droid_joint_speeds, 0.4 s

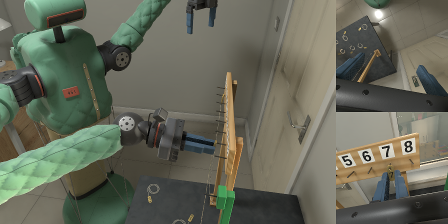R joints 91 39 -78 109 -146 37 59, 883 22 569, 78 61 -14, 62 -78 0, 13. L joints 0 128 30 114 137 -96 38, 519 378 704, 0 0 -100, 0 100 0, 110. Torso joints 699. Camera 1158 -360 1013, -60 54 -59, 67 74 -1

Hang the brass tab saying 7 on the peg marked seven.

[0.01, -0.05, -0.02, -0.07, -0.01, -0.02, 0.01, 1.00, 0.00, 0.00, 0.00, 0.00, 0.00, 0.00, 0.00, 0.00, 0.000]
